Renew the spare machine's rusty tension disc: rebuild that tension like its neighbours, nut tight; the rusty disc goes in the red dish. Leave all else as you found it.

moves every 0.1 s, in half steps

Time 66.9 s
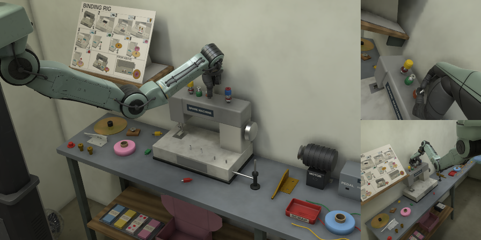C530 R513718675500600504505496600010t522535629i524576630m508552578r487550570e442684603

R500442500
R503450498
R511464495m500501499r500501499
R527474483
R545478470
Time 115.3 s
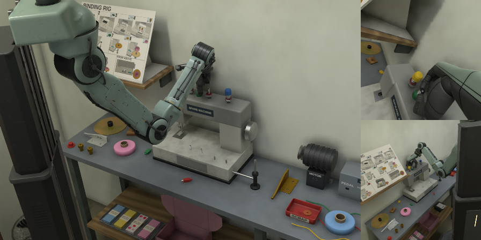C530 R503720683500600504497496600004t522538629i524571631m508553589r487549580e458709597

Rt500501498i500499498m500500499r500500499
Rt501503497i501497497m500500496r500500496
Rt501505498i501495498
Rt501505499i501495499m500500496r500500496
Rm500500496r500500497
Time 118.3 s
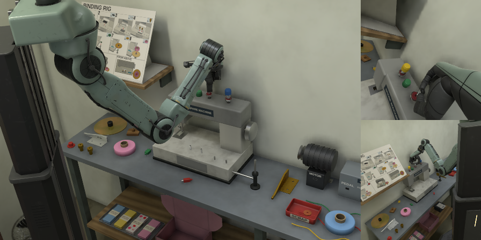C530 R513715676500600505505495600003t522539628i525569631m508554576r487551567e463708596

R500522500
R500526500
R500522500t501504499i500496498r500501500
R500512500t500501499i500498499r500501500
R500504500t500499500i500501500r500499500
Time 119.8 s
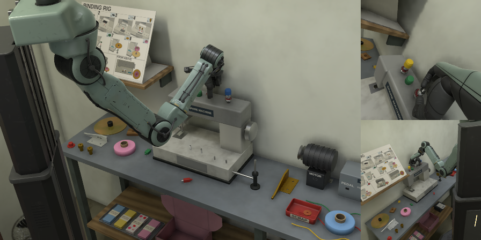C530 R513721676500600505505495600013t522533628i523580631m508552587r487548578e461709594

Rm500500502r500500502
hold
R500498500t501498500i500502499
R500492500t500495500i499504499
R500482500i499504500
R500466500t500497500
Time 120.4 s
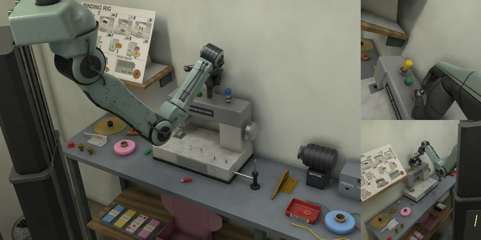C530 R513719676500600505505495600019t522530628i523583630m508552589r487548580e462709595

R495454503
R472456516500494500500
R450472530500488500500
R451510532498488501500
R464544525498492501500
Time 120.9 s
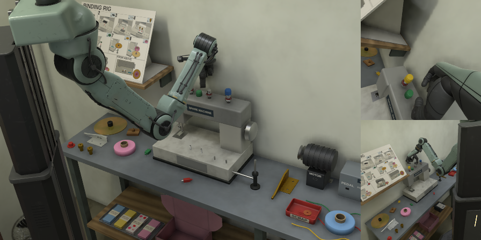C530 R505711681500600504499496600020t522529628i523584631m508552589r487548580e462707599

R481546511500496500500
R497528502
R502512499
hold
hold
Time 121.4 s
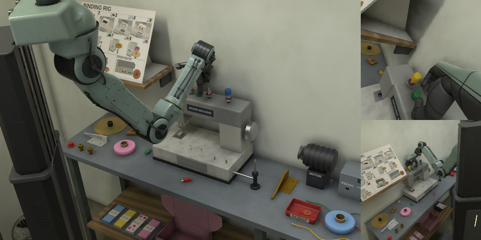C530 R503719682500600504497496600020t522529628i523584631m508552589r487548580e458709598

hold
R500508500
R500520500
R500528500500498500500
R500528500
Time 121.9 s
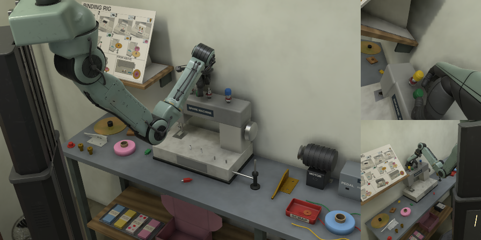C530 R503722683500600504496496600020t522529628i523584631m508552589r487548580e457710597

R500522500
R500514500
R500506500
hold
Rt500501500i500498500
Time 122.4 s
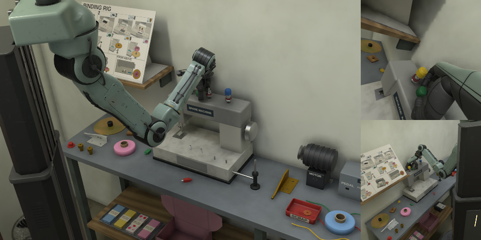C530 R503726683500600504496496600020t522529628i523584631m508552589r487548580e457711596

Rt500505500i501495500
hold
R499500498i501495500
Ri500495500
R500500500t500501500i500495500
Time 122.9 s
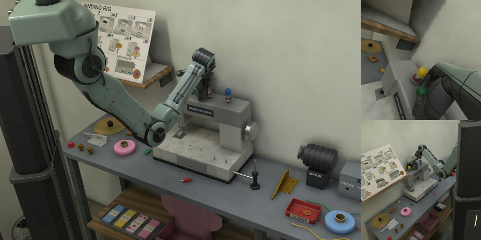C530 R502726682500600504496496600011t522534629i523576631m508552589r487548580e456711596

Rt500502500i500495500
Rt500500499i500499499
Rt501503499i501497498m500500497r500500497
Rt501506498i501494497m500500496r500500496
hold
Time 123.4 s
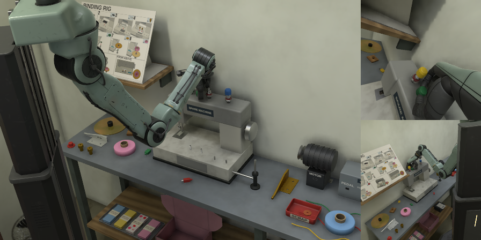C530 R502726683500600504496496600009t523535628i524574630m508552586r487549576e456711596

Rt500507497i501492497m500500496r500500497
Rm500500496r500500497
Rt500507498m500500496r500500497
Rm500500496r500501497
R500496500m500500496r500501497
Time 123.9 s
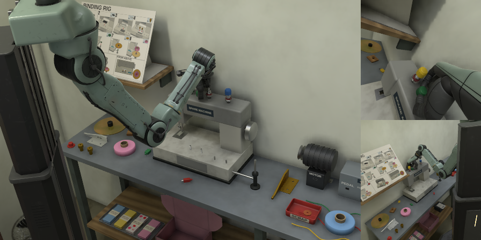C530 R502726683500600504496496600009t522536629i524575630m508552580r487549572e456711596

R500482500
R500462500m500501497r500501497
R500436500
R504420495
R528440480m500501499r500502499
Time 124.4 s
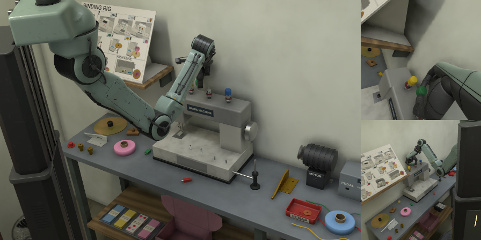C530 R504711682500600505496495600009t522536629i524575631m508553576r487550568e461707600

R550472467
R550502467
R536516475
R515518487
R503512496
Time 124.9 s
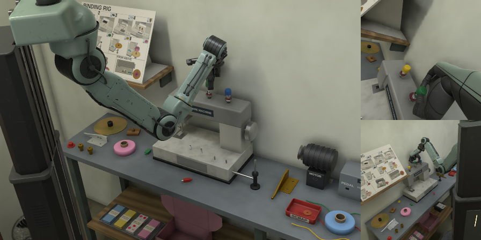C530 R513712675500600504496496600010t522536629i524575631m508554576r487552568e466705597

hold
hold
hold
R501502502
R501506502
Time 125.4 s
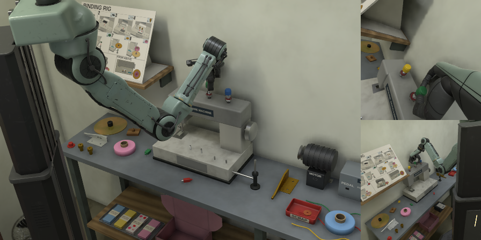C530 R513713675500600504496496600010t522536629i524575631m508554576r487552568e466706597

R500510500
R499510498
R500510500
R500508500
R500506500
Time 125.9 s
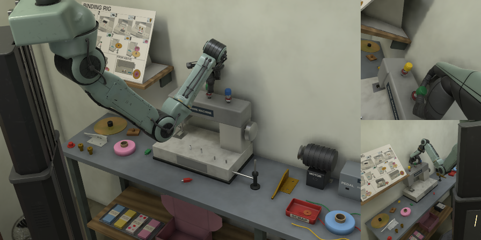C530 R513716675500600504496496600009t522536629i524574630m508554576r487552568e465707596

hold
hold
R500502500500538500500
R501502497500576500500
R498502497500586500500
R499502498500584500500
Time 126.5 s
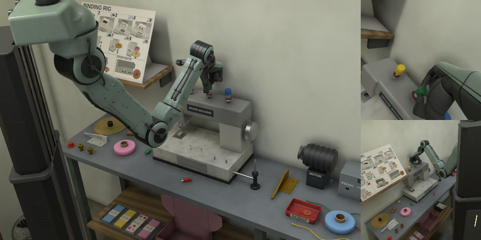C530 R513716675501600504540496592009t522536628i524574631m508554576r487552568e456711595

R499502498500584500500
R499502498499584498500
R499502498499586498500
R497502499499584498500t501506498i501494498
R499502498499558498500t500502499i500497499
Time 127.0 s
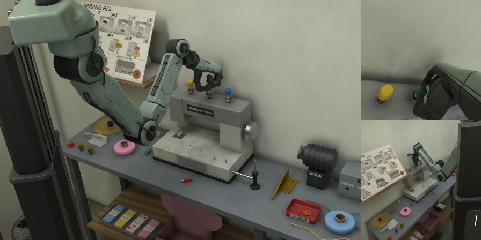C530 R513716674504600502594496535009t522536628i524575631m508554576r487552568e447712601

Rt500499500i500500499
R500502500i500501500
Rt500499500
Rt500499500i500501500
Rt500497500i500502500
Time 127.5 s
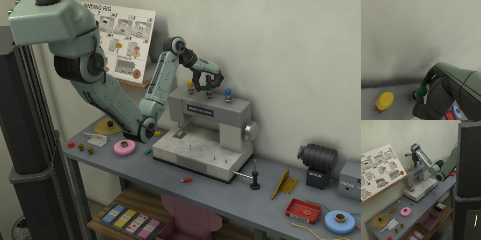C530 R513716674504600501596495526012t522534628i523577631m508554576r487552568e446711602

Rt500493500i499507499m500499503r500499502
Rt500490500i498510499m500498508r500497507
Rt500490502i499511500m500498509r500497508
Rt497491509i498510506m500499508r500498508
Rt496491513i497510511m500500506r500499505
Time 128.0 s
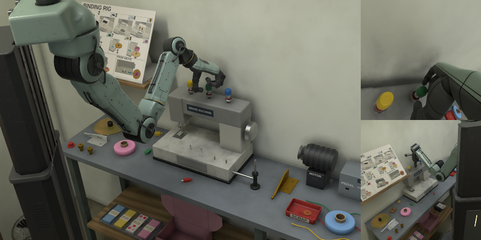C530 R513716674504600501596495526033t520520635i521592634m508552586r487549577e446711602

Rt499490515i498510515
Rt500491511i499506513r500500502
Rt503495506i500503507
Ri500503503m500500501
Rt501500501
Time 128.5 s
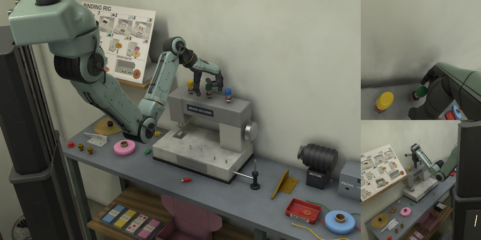C530 R513716674504600501596495526048t521510648i519602650m508552589r487548580e446711602

Rt499499501
hold
Rt499499500
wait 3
R499498498502500495500
R497496499502500492500
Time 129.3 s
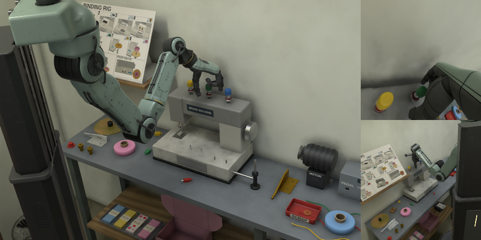C530 R513716674506600502596494526050t520509649i519603650m508552590r487548580e446712602

R495494498502500492500
R493494499502502492500
R491496500501500490500
R490496499503500489500
R489498497504500491500
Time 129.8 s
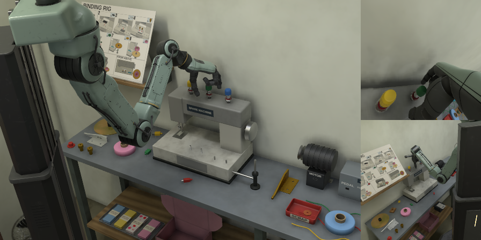C530 R511714674515599504595484525050t520509649i519603650m508552590r487548580e442714599

R489498497502500492500
R488498500502500492500
R488500500502500492500
R490500499501500493500
R490500499502500495500
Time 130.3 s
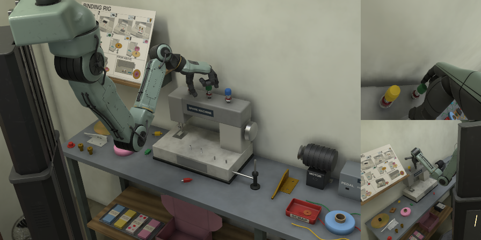C530 R508714674523597506594476525050t520509649i519603650m508552590r487548580e438716596

R490502499501500497500
R492502498501500497500
R485500485
R473500472
R473500472
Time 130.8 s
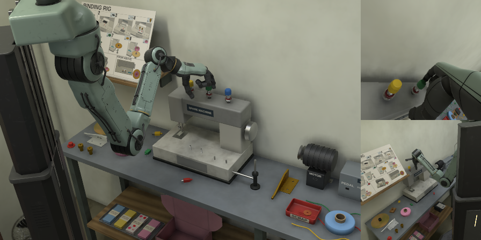C530 R504714671525597507593474525052t520509649i519608649m508552590r487548580e435719592

R478500480
R477500492i501493501
R476498502i502492501
R478500514i503492501
R481500524
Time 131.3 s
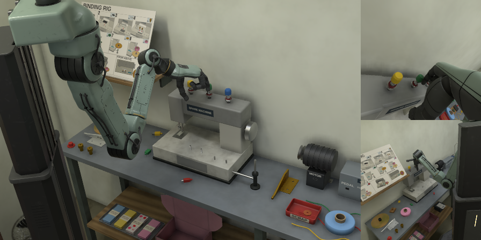C530 R499714668525597507594474524049t520509649i518601650m508552590r487548580e432720590

R490502531
R498504538
R509504532i502506500
R517502518i501508500
R522498506i501509500
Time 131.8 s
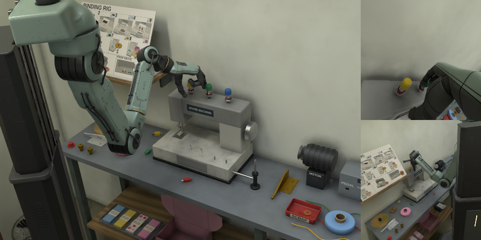C530 R498714675525597507593474525046t520509649i522597650m508552590r487548580e433718595

R523498496i499510500
R523500487i499510500
R524500477i498510499
R530500481i495509499
R532496491i494502499
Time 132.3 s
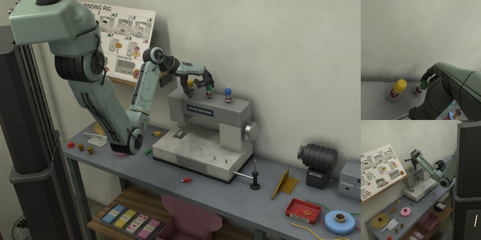C530 R504715673524597507593475526053t520509649i522610650m508552590r487548580e435718594

R519496501i496498500
Ri499495500
Ri501495500
Ri501496500
hold
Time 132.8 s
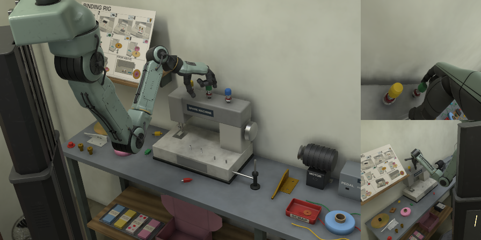C530 R506714674525597507593474525050t520509649i519604650m508552590r487548580e436717595

hold
R487500485
R473500472
R474500473
R478498480i500494501
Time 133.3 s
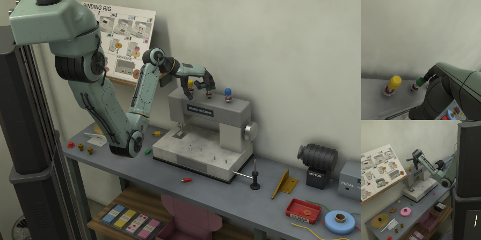C530 R503714669525597507593474524053t520509649i518610649m508552590r487548580e434719591

R475498493i501491501
R475500505i502491501
R479500516
R484500525i503495501
R493502532i503499500
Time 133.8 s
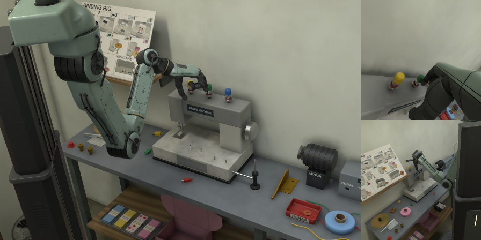C530 R498714669525597507594474523047t520509649i518597650m508552590r487548580e432719591

R501504534i503504500
R510502526i502507500
R519500517i501509500
R524500505i500510500
R525498495i498511500
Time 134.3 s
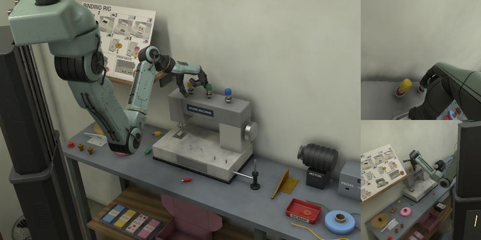C530 R499714676525597507593474525047t520509649i523598650m508552590r487548580e434718595

R522500486i498511499
R520500475
R515498466i495505499
R502494467
R490496474i496494500
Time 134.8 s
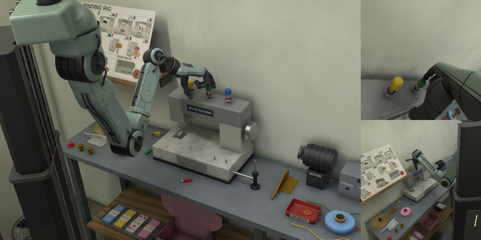C530 R503714670524597507593475525055t520509649i520613649m508552590r487548580e434719592

R484500484i498492500
R481502495i499491501
R478500506i501491501
R479500516i502491501
R482502526i502492501
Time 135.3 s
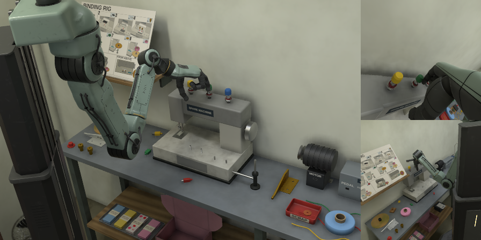C530 R499714668525597507594474523050t520508649i517603650m508552590r487548580e432720590

R489502534i502496500
R497504540i502499500
R511506533i502504500
R519502517i501507500
R523496501i501509500
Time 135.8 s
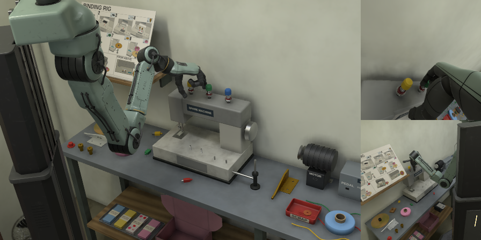C530 R498715676525597507593474525046t520509649i521596650m508552590r487548580e433718595

R523496492i500509500
R525498484i498511500
R526498476i497512500
R532498480i496511499
R532496491
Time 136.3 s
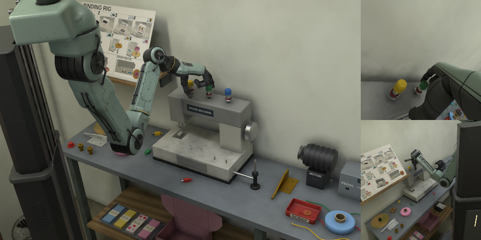C530 R504715673524597507593475526053t520509649i521609650m508552590r487548580e435718594

R517498502i497498500
Ri499495500
Ri500495500
R498498501i500496500
R500498496
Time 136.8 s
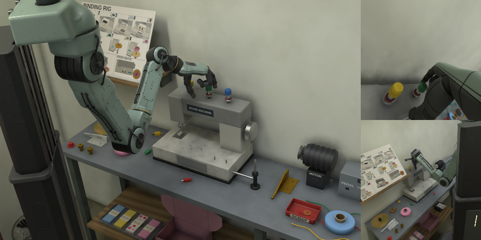C530 R506714674525597507593474525050t520509649i520605650m508552590r487548580e436717595

R500498484i500499500
R500500472
R491502468
R482500471
R474498478
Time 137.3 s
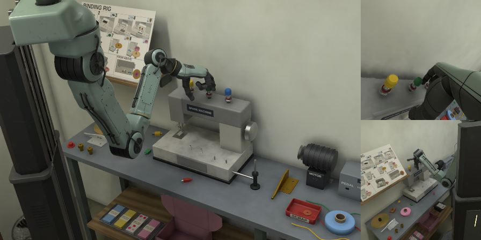C530 R504714667525597507593474525050t520509649i519603650m508552590r487548580e434720590

R469500490
R473502508
R479500523
R486500528
R489500529
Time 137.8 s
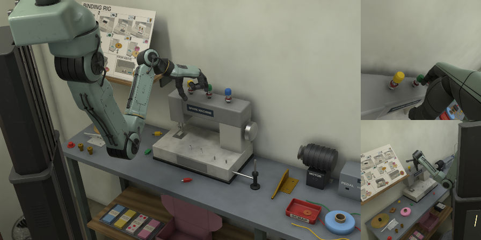C530 R498714668525597507594474523048t520509649i518600650m508552590r487548580e432720590

R495502535i502505501
R506502536
R515502523i502510500
R522500511i501512500
R526500501i500513499
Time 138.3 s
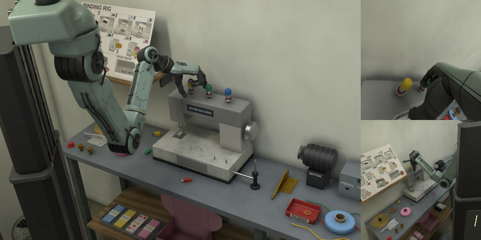C530 R498714676525597507593474525048t520509649i522600651m508552590r487548580e433718595

R526500493i498510499
R522500483i498510499
R524500477t500502499i497504499
R535498480500500500500t500506494i495497494
R544498489498496501500t501510486i495492488
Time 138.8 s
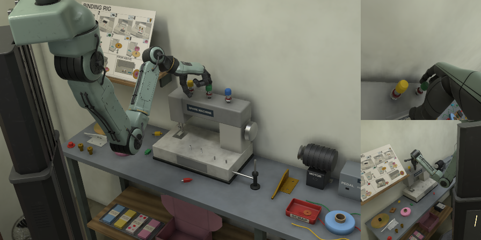C530 R504714675525597507592474528047t520512647i524603649m508552590r487548580e435718594

R538498490497486504500t502511481i497491490
R521498497496470505500t502508486i499501504
R514500501494456506500t501508493
R515502503492446507500t500504498i500497500
R518502504493438508500t501508498i502484491m500500497r500500498
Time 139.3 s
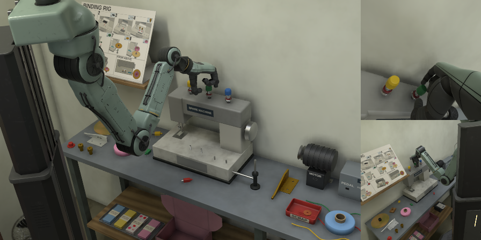C530 R510715674517598508579481558030t522527629i519598647m508552590r487548580e442717592

R518502504493436508500t500498500i500499495m500501500r500499500
R514504504491436509500t500498500i500502494r500500501
R509504504491436509500i501501491m500500502r500500501
R507504505493442508500i502493490
R505504504495452507500t500501500i502491494
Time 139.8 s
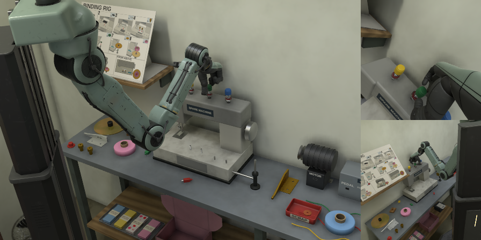C530 R513716675505600506533492594026t522526628i522589632m508552590r487548580e456712593

R503502501497468506500t500503500i501497498
R502500499497480504500t500504501i500497500
Rt500503500i500495500
R498500501500498500500t500502500
Rt500502500i501495500
